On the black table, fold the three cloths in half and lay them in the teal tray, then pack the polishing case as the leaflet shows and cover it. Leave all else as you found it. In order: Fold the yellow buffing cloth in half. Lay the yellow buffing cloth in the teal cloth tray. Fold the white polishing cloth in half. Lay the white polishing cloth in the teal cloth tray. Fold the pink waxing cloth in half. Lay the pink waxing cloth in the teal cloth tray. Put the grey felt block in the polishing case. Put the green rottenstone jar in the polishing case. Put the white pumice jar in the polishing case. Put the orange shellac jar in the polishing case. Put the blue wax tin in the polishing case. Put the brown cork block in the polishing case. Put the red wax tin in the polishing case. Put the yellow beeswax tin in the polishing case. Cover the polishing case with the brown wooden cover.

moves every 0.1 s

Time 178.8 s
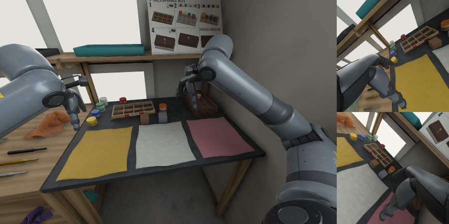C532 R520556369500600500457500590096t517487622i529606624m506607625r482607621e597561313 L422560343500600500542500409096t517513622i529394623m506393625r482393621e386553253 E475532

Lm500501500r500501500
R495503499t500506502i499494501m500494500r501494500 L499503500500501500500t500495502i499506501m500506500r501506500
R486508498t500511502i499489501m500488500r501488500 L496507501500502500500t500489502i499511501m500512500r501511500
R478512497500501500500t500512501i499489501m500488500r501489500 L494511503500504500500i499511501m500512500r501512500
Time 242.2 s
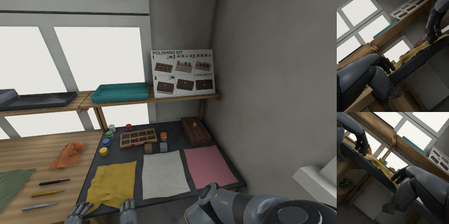C532 R452679315479577560473436572072t517502623i528591624m506591624r483592621e540615299 L406679314500570571500571430054t517489624i527418625m506418624r484418621e431623189 E475532

L500503501
L500504501
L500504500
Rm500498500 Lm500500501
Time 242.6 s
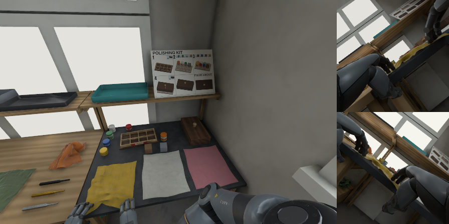C532 R452680315478577560473436572072t517502623i528591624m506591624r483592621e540615300 L406679314500570572500572430055t517489624i527417625m506417624r484418621e431623190 E475532

Ri500499501 Li500501500
Rm500498501
Li500502500
Lm500501500
Rt500503500i500498500m500497500r500498500 Lt500497500i500503500m500503500r500503500
R499502502500500500500t500509500i499493499m500492499r501492500 L499502500t500492500i499508500m500509500r501508500
R499501503500500501500t500513500i499490499m500488499r501489500 L498501500t500488500i499512500m500512500r501512500
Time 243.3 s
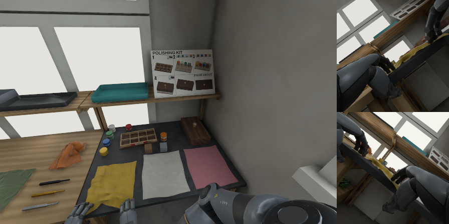C532 R452679315478576561474436572068t517506624i527590625m506590625r484589621e540615299 L406679314500570572500572430051t517486624i527418625m506418625r485421621e431623190 E475532

R499501503500500501500t500512500i499488500m500488500r501489500 L497501499t500489500i499512500m500505500r501510500
R500501502501500500500t500510500i499487500m500501500r501488500 L497502497t500501500i500501500m500502500r500502500
R500501502t500509500i500495501r501488500 L497502496t501493499i500506499m500505499r500502499
R500501501500500500500t500508500i500501500r500501499 L496502497t500492498
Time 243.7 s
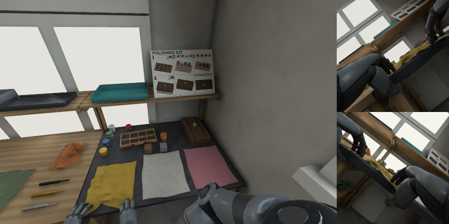C532 R451678317477575562474434570048t517520624i527582625m506588625r485578622e540615300 L406678314500570572500572430041t517479624i526422625m506421625r485427621e430623189 E475532

R500502502500500500500t500501500i500497500m500495500r500499499 L496502498t500494499r500501500
R499501503501500500500t500501499i500495499m500492499r500498499 L496502498t500493499m500505499
R499500503501500500500r500499500 L496502497498499500500i499507499
R499500503501500501500t501502500i500494500m500495500r500499500 L495502497t500491498m500506499r500502500
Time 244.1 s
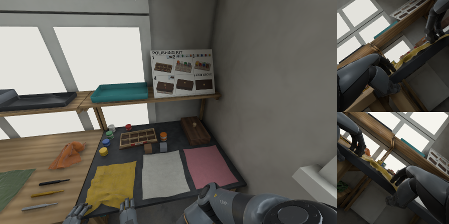C532 R451678317477574563474433569041t517523623i527580624m506582624r485577621e539615299 L405678313500570571500571430039t518478624i526423625m506422625r485428621e430623189 E475532

R499499503501500501500t500503500i500494500r500499500 L495502496t500490498i499508499
R499499503501500500500t500504499i500494500m500497500 L495503496t500489498i499509499m500507499
R499499503501500500500t500506499i499494500m500496500r500499500 L495503496t500489498i499509499r500502499
R500499503501500500500t501506499i500494500m500496500r500499500 L496504496t500488497i499510498m500507498r500503499
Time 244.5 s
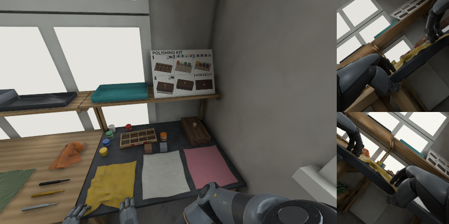C532 R450677318476572564475431568032t517527622i526575624m506578624r485576621e539614300 L404678312500570571500571430035t519475623i526424625m506423625r485428621e429623188 E475532

R500499503502500500500t500498501i500497500m500496500r500495500 L496504495t499489497r500502500
R499499502i500495500m500495500 L496504495498500500500t499496499i499507499m500506499r500501500
Ri500495500m500495500r500495500 Lt499499500i500505500
Rm500496500r500496500
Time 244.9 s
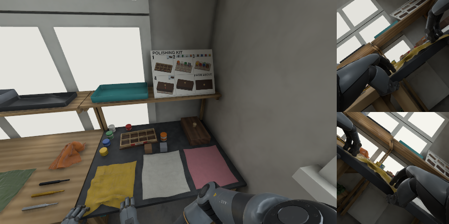C532 R450677319476571566475430567029t517526623i526571625m506572624r485571621e539614300 L404678311500571571500571429030t518471622i526425625m506424625r485429621e428622187 E475532

Rt500504499i500497499m500499499r500495500 L497505498
Rt501514497i499492498m500496499 Lt499499500i500506499
R499501500500500500500t500499500i500499500m500499500r500499500
R500502500t500504499i500494499m500497500r500498500 L497505498498499502500
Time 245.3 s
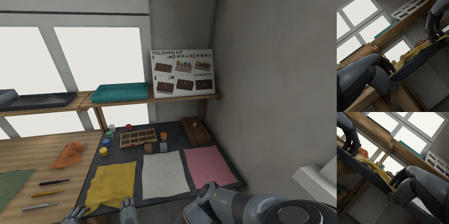C532 R450677319475571566475430567020t517533622i526569624m506571624r486566621e539614300 L404678311500571571500571429030t518471623i526425625m506424625r485429621e428622187 E475532

R500503500500501499500t500499501i500496500r500497500 L497504497498499504500
Rt500502500i500495499 L498504497498499504500
R500503500500500499500r500499500 L498504497498499504500m500505499
R500504500500500499500m500497499r500498499 L498505498
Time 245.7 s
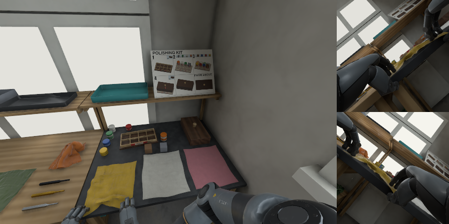C532 R450677319476571567475429566021t517532622i525568625m506570625r486565621e539614300 L403678311496571570496570429029t517471623i526425625m506425625r485429621e430622187 E475532

hold
R500503500t500499500r500499500
Rt500498501i500496500
Rt500497501i500497500m500498500 L499504498
hold
Rt500495501i500499500r500504500 Lt500499500
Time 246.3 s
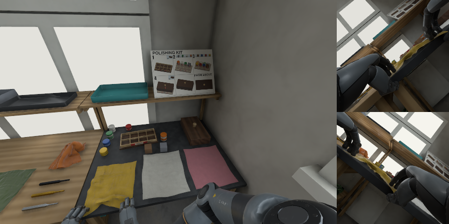C532 R450677319477570567475429566023t517529623i525569625m506570625r486565621e538615299 L403678311495571570496570429029t517471623i526425625m506425625r485429621e430622187 E475532

Rm500497500 Lt500498499i499507499m500505499r500501500
Rt500502500m500496500r500497500 Li500504499m500503499r500502500
R500502500499500499500t500505500m500494500 L498504497498500500500t500498500
R500501499t500504499i500496499m500498499 L498503496498501499500
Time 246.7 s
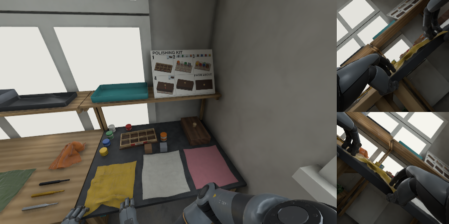C532 R450676319477571567475429566023t517530624i526569625m506570626r486564621e539615299 L403678310495572570496569428027t517469622i526425624m506425625r485431621e430622186 E475532

R500501499499499499500t500506498i499493498m500496498r500498499 L499502495i500505500
R500500498t500505498m500496498r500498499 L500502495499500500500t500498500i500506500m500504499
R500500500500500500500t500504499m500496499 L500500500500500500500t499501501i500499500m500505500r500505500
Lt499500501m500511500
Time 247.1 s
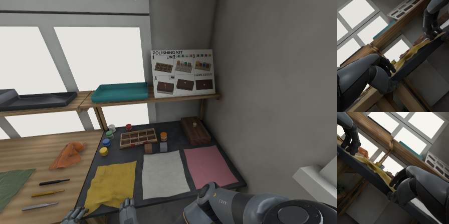C532 R451676319477571567475429566015t517535622i525566624m506567624r486562621e539614300 L403677310496572570496570428025t517468623i526425625m506428625r486434621e429622185 E475532

Ri500496500 Lt500499500i500504500m500501500r500499500
Lt501488496i499511498m500503498r500498500
Lt503479492i499516497m500506497r500499500
Lt502480492i499514496m500508497
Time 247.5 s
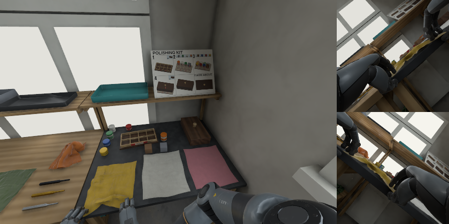C532 R451676319477570567475429566015t517535622i525566625m506567624r486562621e539614300 L403677310496572570496570428016t517462621i526430624m506429624r486433621e429622186 E475532

Ri500496499 Lt502488496i499510498m500506499
Lt501494498i499507499m500504499r500501500
Lt500499500i500504500m500502500
Lt500502501i500502500r500501500
R500502499 L500503500
R500502498 L500503499i500502500r500501500
R500502497 L500503498
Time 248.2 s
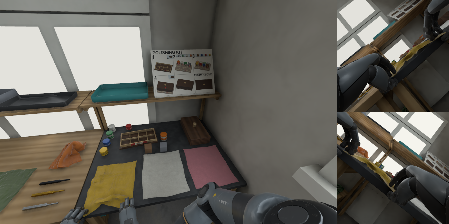C532 R451676319477570567475429566015t517535622i525566625m506567624r486562621e539615299 L403677310496571570496570428015t518462622i526431624m506430624r486435621e429621185 E475532

R501502497t500501500 L500503497i500503500
R501502496t500502500i500494499m500498500 L501503496t500499500
R501502496t500503499m500497499 L501502496t500498499i500505499m500503499
R500500501500500500500t499496502i500499500m500495500 L500500501500500500500t500497499r500501500
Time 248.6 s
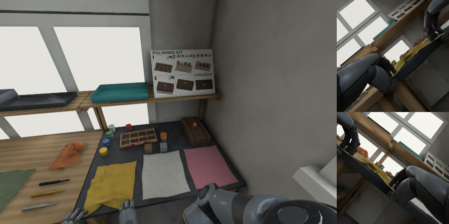C532 R451676317477570567475429566014t517537622i525567625m506568625r486562621e539615299 L404677308496571570496570428015t518462622i526430625m506430625r486435621e429621184 E475532

Rm500494500 Lt500497499i499507498m500504499
Rt500495501i500497499m500497499r500499500 Lt500497499
Rt501509497i499491498m500496498r500496500 Lt500499500i500503499m500501500
Rt502520493i499486496m500493497 Lt500502501i500502500
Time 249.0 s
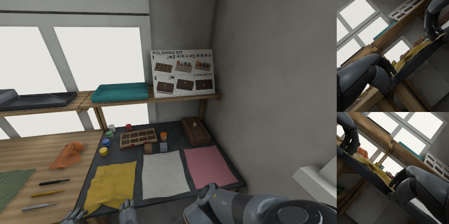C532 R451676318477570567475429565014t517535623i525565625m506566625r486561621e539615299 L403676309496571570496570429010t518460621i525433624m506433624r486436621e429621185 E475532

R500501500t502520493i499486496r500498500 L499501499t500503501i500501500m500499500
R501500499499500499500t501504498i500496498m500501499r499506501 L499499498499500499500t499510502i500497501m500496501r500494501
R502499499498500499500t500482502i501511500m500512500r498517501 L500497498498499498500t499521502i501490500m500489500r499488501
R502499499497500499500t499468504i502520501m500519501r498522500 L501496498498499498500t500525501i501486500m500486500r499484500
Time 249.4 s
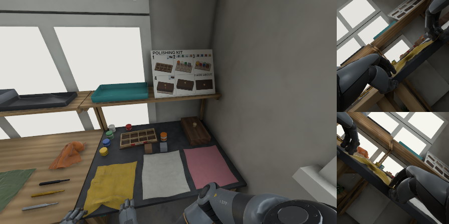C532 R451675318477571566474430567009t518540621i525564624m506567624r486566622e540614300 L404676308497572569497569428026t517470623i526428625m506428625r485430622e429621184 E475532

R501497499497500499500t499471503i502519501m500516501 L501497498497500499500t500519500r499486499
R501497498497500499500r499509499 L502497499497500500500
R501498499496500499500 L502498499496500500500
R500499500494500498500 L501499501495500500500r500499500
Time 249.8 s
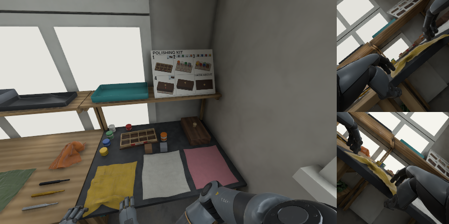C532 R452675317478575563473434570054t517512624i527583625m506583625r484583621e542614301 L404675308497576565498565424054t517489623i527418625m506417624r484417621e428620182 E475532

R500498501492500497500t500499500 L501499502493500500500
R499497503491500496500 L502497504490500500500
R499497504489500496500 L502496505488500500500
R499497505488500496500 L501496506487499500500
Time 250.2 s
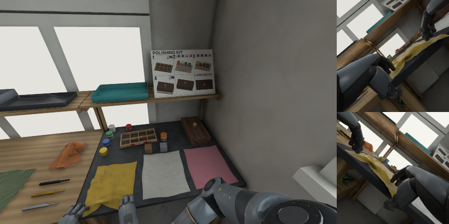C532 R452674317483584552470446578056t517511624i527583625m506583625r484583621e544612303 L405674309497584554498554416055t517489623i527418625m506417624r484417621e421617182 E475532

R499496506488500496500e506492510 L501496507487499500500
R499496506488500495500e504492510 L502495509487500500500
R499495507488501495500e504493509 L502494509487500500500
R498495507489501496500 L501495508488500500500
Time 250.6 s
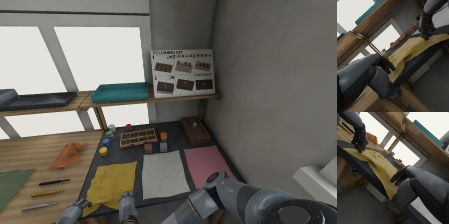C532 R451673319489593535467463587056t517511624i527583625m506583625r484583621e547609307 L406673311497593537499537407055t517489623i527418625m506417624r484417621e407610187 E475532

R498496506490500497500 L500496507489500500500
R498497505492500497500 L500497506491500500500
R499498505494500498500 L501498505493499500500
R499500504495500498500 L501499504494499500500
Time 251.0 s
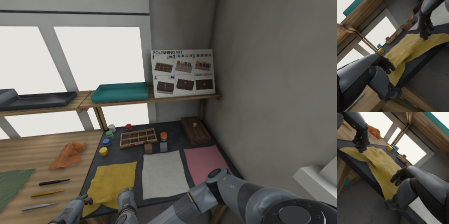C532 R451671321493597523466476591056t517511624i527583625m506583625r484583621e548607309 L406672313497597524500524403055t517489623i527418625m506417624r484417621e398605193 E475532

R499502503495500498500 L501501503495500500500
R499503502495500499500 L500503503495500500500
R499503502496500499500 L500503502496500500500
L500501501
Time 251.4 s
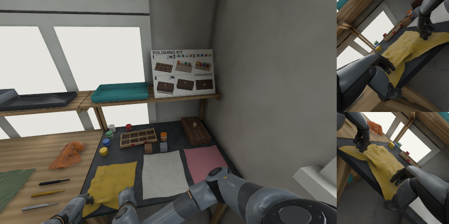C532 R451673322496599516466483592056t517511624i527583625m506583625r484583621e548607310 L406673315497599517500517401055t517489623i527418625m506417624r484417621e395603198 E475532

hold
L500500500
hold
hold
hold
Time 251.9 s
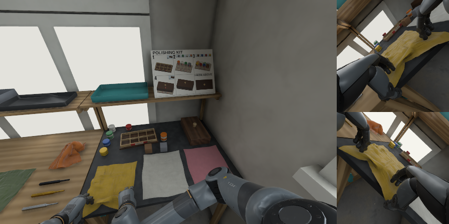C532 R450673322496599516466483592056t517511624i527583625m506583625r484583621e548607310 L406673315497599516500516401055t517489623i527418625m506417624r484417621e395603198 E475532

L501500501
hold
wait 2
R500501500 L500501500
R500503500 L500502500
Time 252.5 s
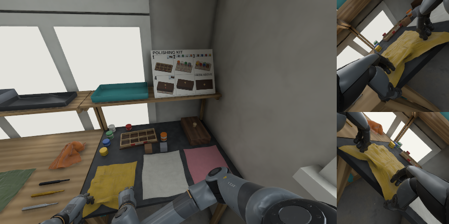C532 R450673322496599516466483592056t517511624i527583625m506583625r484583621e548607310 L406673315497599517500517401055t517489623i527418625m506417624r484417621e395603198 E475532

R500504500 L500504500
R500504500 L500504500
R501505500 L500505499
hold
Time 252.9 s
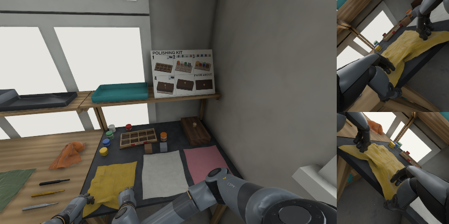C532 R450674323495598517466482592056t517511624i527583625m506583624r484583621e547607310 L406674315497598517500517402055t517489623i527418624m506417624r484417621e395604199 E475532

L500505500
hold
Rm500500501 Li500499501m500499501
hold
Ri500499500
hold
Li500498500
R500504500 L500505499
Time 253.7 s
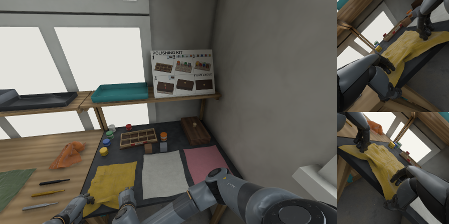C532 R450674323495598517466482592056t517511624i527583625m506583624r484583621e547607310 L406674315497598518500518402055t517489623i527418625m506417625r484417621e395604199 E475532

R500504499m500500502 L500505497
R501504498 L499505496
R501505498 L499505495
R501505498 L499505494
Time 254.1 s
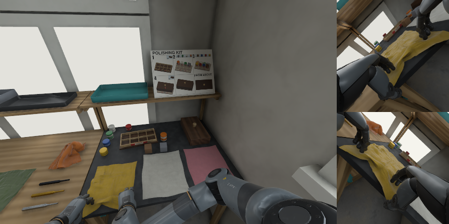C532 R450673322495598518466482592056t517511624i527583625m506585625r484583621e547608309 L406674314496598518500518402058t517489623i527415625m506413625r484417621e395604197 E475532

R501505497m500498501 L499505494m500503500
R502505497m500497500 L499505494i500502499
R502505497 L498505494m500507499
R502504497m500495500 L498506493i500503499m500508499
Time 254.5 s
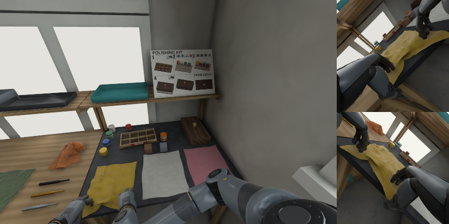C532 R450673321495598518466482592058t517511624i527583625m506587625r484583621e547608309 L406674312497598518499518402059t517489623i527415624m506412625r484417621e396604196 E475532

R502504496m500494500 L498505493i500503500m500510499
R502505496m500492499 L498505492m500510499
R502505496m500491499 L498506492m500510499
R502505495m500489499 L498506492i500504500m500510499
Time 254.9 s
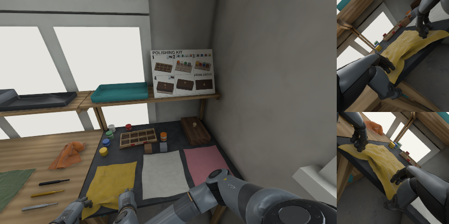C532 R451674320495598518466482592058t517511624i527583625m506589625r484583621e548608309 L405674311497598519499519402058t517489623i527415624m506415624r484417621e396603194 E475532

Rm500488499 L498506492i500504501
R502504495m500487498 L498506492m500510500
R502505495m500486498 L498506492i500505501
R501505496m500487498 L498506492
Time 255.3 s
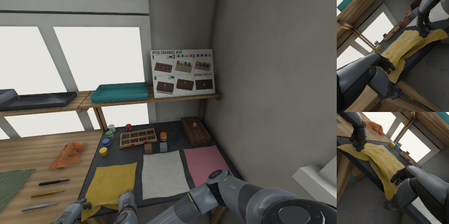C532 R451674319495598518466482592057t517511624i527582625m506585624r484583621e548608308 L405674309497598519499519402056t517489623i527416625m506417625r484417621e396603192 E475532

hold
Ri500501500m500488499 Li500505499
R501505497
Lm500508499
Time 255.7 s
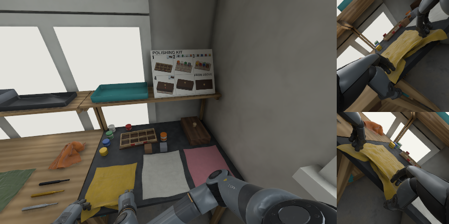C532 R451674319495598518466481592056t517511624i527583625m506584624r484583621e548608308 L405674309497598519499519402055t517489623i527419625m506417625r484417621e396602192 E475532

hold
Rm500489499
R501504497
R501502495500500501500 L499504495500500499500i500502500
R501499493503501502500m500489499 L499502494503500498500
R501497492505501503500m500492499 L500500494505499497500i500501500
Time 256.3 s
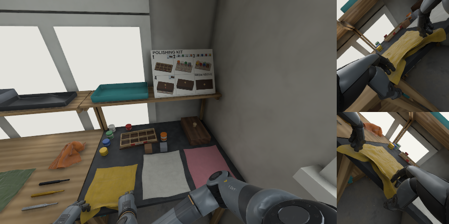C532 R451673317493597521467478592051t517511624i527583625m506574624r484583621e548609307 L405674308498597522500522403052t517489623i527420625m506422624r484417621e397603190 E475532

R501497494507500504500m500497500 L501499496507499497500i500498500m500504499
R501499495509500504500m500507501 L501500497509500498500i500497500
R501502495510500504500m500510501 L502502498510500499500m500495500
R500505495511500505500e494504494 L503504497512500499500m500493501
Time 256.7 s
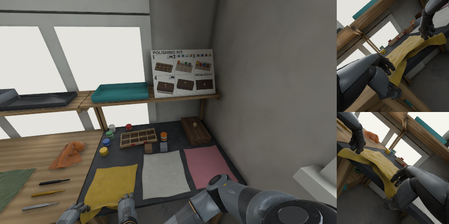C532 R452673316487593534468464588054t517511624i527583625m506580624r484583621e548611305 L406674307501594535501535406053t517489623i527417625m506422624r484417621e404607184 E475532

R500506495513500505500e492505493 L503505496514500499500
R499506495514500505500e490506491 L502507495515500500500
R499508494514500505500m500501500e489508489 L502508496515500500500m500499500
R499509495513500505500e489508488 L502508497514500500500
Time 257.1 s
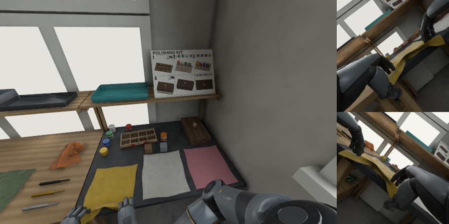C532 R451676314480583553472444578056t517511624i527583625m506583624r484583621e544613302 L407676306502583555501555416055t517489623i527417625m506417624r484417621e420616180 E475532

R499509496513500504500e488507488 L502507497514499501500
R499507496512500504500 L502507497513499501500
R499506496510500504500 L502506497511500501500
R500505498508500503500 L502504499509500501500
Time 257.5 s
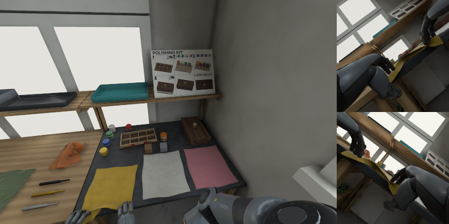C532 R450678313476571566476430567056t517511624i527583625m506583624r484583621e539616296 L407678305500572569500569428055t517489623i527417625m506417624r484417621e431621181 E475532

R500504500506500502500 L502503500507499500500
R500503502504500501500i500499500 L502502503505500500500
R499501504503500501500 L501501506503500500500
R498499508 L499500509502500500500
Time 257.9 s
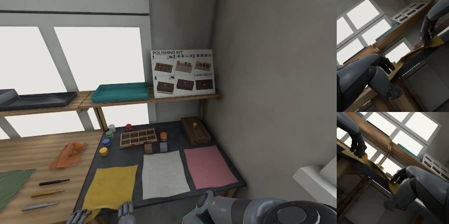C532 R450678314474567570477425563056t517511624i527583625m506583624r484583621e537617294 L408679307500567574500574433055t517489623i527417625m506417624r484417621e434622184 E475532

R497499511501500500500 L498498511
R497499513501500500500 L499498511501500500500
R497498511 L499498510
R499498506 L499499506
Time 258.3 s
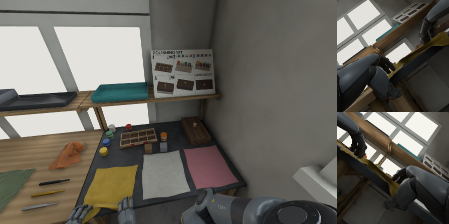C532 R449678319474566571477425562056t517511624i527583625m506583624r484583621e537616296 L407678312500566575500575434055t517489623i527417625m506417624r484417621e433623188 E475532

hold
R500500500
hold
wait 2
R500497501501500501500t500505500i500495500m500495500r500495500 L501496502502500500500t500494500i500505500m500505500r500505500
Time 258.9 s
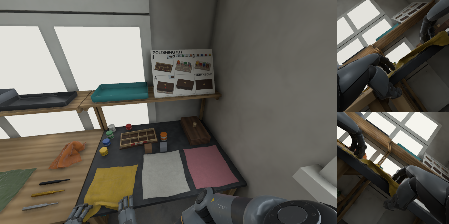C532 R449678319474566571477425562056t517511624i527583625m506583624r484583621e537616296 L407678312500566575500575434055t517489623i527417625m506417624r484417621e433623188 E475532

R500494501502500501500 L502493503503501500500
R500495501502500501500i500495500m500495500r500495500 L502494502i500505500m500505500r500505500
R500498499t500504500i500495500m500495500r500495500 L501497499t500496500i500505500m500505500r500505500
R501499498t500504500i500495500m500495500r500495500 L500499498t500497500i500505500m500505500r500505500
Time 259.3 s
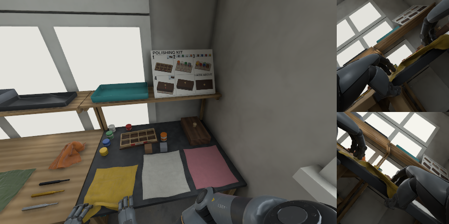C532 R449676320473564572478423560044t517516624i526576625m506577624r485577621e537616296 L408676312500564577500577436043t517483623i526423625m506424624r485423621e433623188 E475532

R501498497t500504500i500495500m500495500r500495500 L500498498t500497500i500505500m500505500r500505500
R501498498t500504500i500495500m500495500r500495500 L500498498t500497500i500505500m500505500r500505500
R501499499t500504500i500495500m500495500r500496500 L500499498t500497500i500504500m500505500r500505500
R501499499t500505500i500495500m500495500r500496500 L500499498t500496500i500504500m500505500r500505500
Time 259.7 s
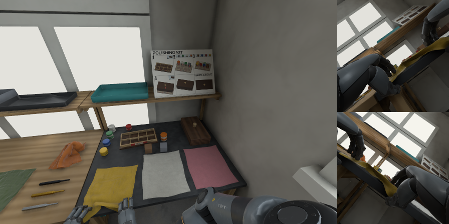C532 R449675319473564572478423560033t517521624i526570625m506570624r485571621e537616296 L408675311500564577500577436033t517479623i526429625m506430624r485429621e433623187 E475532

R501499498t500505500i500495500m500495500r500496500 L500498498t500496500i500504500m500505500r500505500
R501498498t500505500i500495500m500495500r500496500 L500498498t500496500i500504500m500505500r500505500
R501498498t500505500i500495500m500495500r500496500 L500498498t500496500i500504500m500505500r500505500
R500498498t500505500i499495500m500495500r500496500 L500499498t500496500i500505500m500505500r500505500
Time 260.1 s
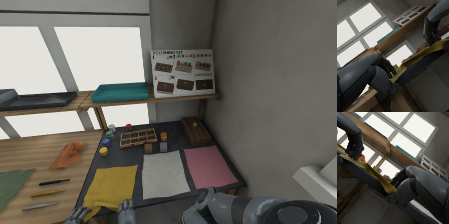C532 R449674318473564572478423560021t517527624i525564625m506564624r486566621e538616296 L408674311500564577500577436023t517475623i525434625m506436625r486436621e433623186 E475532

R500499498t500505500i499495500m500495500r500496500 L500499498t500496500i500505500m500505500r500505500
R501499498t500506500i499494500m500495500r500496500 L500498498t500496500i500505500m500505500r500505500
R501498498t500505500i499494500m500495500r500496500 L500498498t500496500i500505500m500505500r500505500
R501498498t500506500i499494500m500495500r500496500 L500499498t500496500i500505500m500505500r500505500
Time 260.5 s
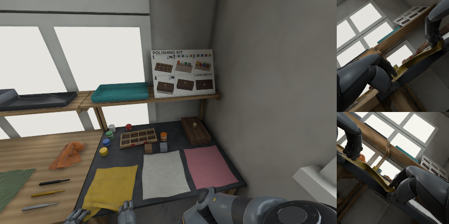C532 R450674317473564572478423560008t517533624i524557625m506558625r486561621e538616296 L408674310500564577500577436012t517470623i525440625m506443625r486442621e433622185 E475532

Rt500506500i499493500m500495500r500496500 L500499498t500496500i500505500m500505500r500505500
R501499498t500506500i499492499m500495500r500496500 L500498498t500496500i500505500m500505500r500505500
R501499498t500507499i499492498m500495500r500495500 L500498498t500495500i499505500m500505500r500505500
R501499498t500508499i500496499m500495500r500495500 L500498498t500495500i499506500m500506500r500505500
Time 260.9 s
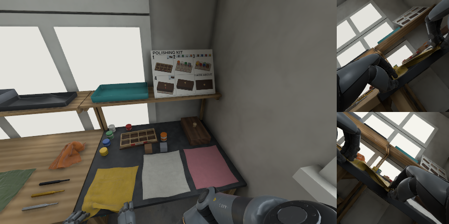C532 R450673316473564572479423560000t516537625i524554626m506553625r487556621e539616297 L408673309500564577500577436001t517465623i524446625m506449625r487448621e433622184 E475532

R501499498t501508498i499492498m500498499r501494500 L500499498t500495500i499506499r500504500
Rt502518494i499487495m500495497r501493500 Lt500494500m500503499r500503500
Rt504528488i498481492m500491495 Lt500493500
Rt504531486i498480491 Lt501491497i500506498m500504497
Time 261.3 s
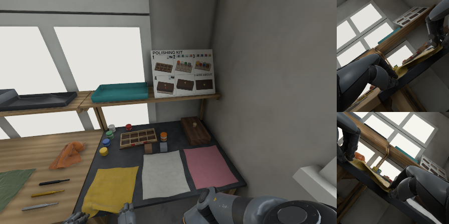C532 R450673316473564572478423560000t516538625i524552625m506553626r487548621e539616297 L408673308500564577500577436000t517464625i524449625m506451626r487452621e433622183 E475532

Rm500489495 Lt502481493i499512495m500507496
Lt503472488i499518492m500510495
Lt504471487i498518492
hold
hold
